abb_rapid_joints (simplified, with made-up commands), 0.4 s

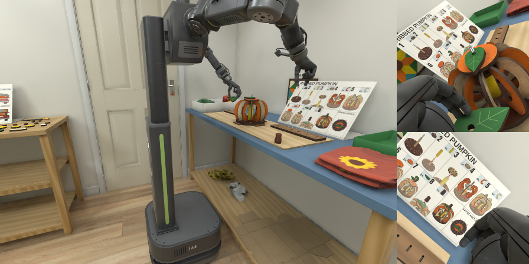R joints 59 82 -72 118 53 -52 47, 483 -353 1062, 0 0 -100, 100 0 0, 22, tips 12 15 104, 12 63 105, 5 37 62, -8 33 55, -18 33 50. L joints 101 46 -144 114 15 -10 88, 440 135 966, -10 -18 -98, -74 67 -5, 36, tips 13 -11 104, 20 -58 105, 5 -61 106, -9 -36 47, -18 -35 43. Torso joints 861. Base. Camera -242 -980 1088, 34 90 -28, 94 -35 -1
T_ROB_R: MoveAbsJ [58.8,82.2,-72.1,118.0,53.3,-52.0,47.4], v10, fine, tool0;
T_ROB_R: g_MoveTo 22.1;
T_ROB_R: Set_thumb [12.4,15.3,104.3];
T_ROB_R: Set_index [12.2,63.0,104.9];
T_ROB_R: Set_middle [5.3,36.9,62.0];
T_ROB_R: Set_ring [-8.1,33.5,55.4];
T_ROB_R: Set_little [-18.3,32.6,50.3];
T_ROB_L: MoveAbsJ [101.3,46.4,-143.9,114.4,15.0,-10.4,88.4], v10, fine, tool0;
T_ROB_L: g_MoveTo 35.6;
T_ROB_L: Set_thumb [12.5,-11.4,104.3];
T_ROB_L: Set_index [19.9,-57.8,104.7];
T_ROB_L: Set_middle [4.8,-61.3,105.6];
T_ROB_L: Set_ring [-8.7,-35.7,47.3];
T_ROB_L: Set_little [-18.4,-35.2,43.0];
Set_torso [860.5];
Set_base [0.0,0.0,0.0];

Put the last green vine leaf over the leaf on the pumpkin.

T_ROB_R: MoveAbsJ [58.9,82.2,-72.1,118.0,53.5,-52.0,47.3], v10, fine, tool0;
T_ROB_R: g_MoveTo 22.0;
T_ROB_R: Set_thumb [13.1,15.7,104.3];
T_ROB_R: Set_index [12.1,62.9,104.9];
T_ROB_R: Set_middle [5.3,36.9,62.1];
T_ROB_R: Set_ring [-8.2,33.4,55.3];
T_ROB_R: Set_little [-18.1,32.7,50.2];
T_ROB_L: MoveAbsJ [107.6,35.6,-140.0,111.9,28.4,-7.3,98.0], v300, fine, tool0;
T_ROB_L: g_MoveTo 20.4;
T_ROB_L: Set_thumb [13.0,-25.0,102.4];
T_ROB_L: Set_index [19.2,-54.1,104.3];
T_ROB_L: Set_middle [4.7,-51.6,102.6];
T_ROB_L: Set_ring [-9.0,-35.2,47.0];
T_ROB_L: Set_little [-17.9,-34.4,43.4];
Set_torso [859.5];
Set_base [0.0,0.2,0.0];
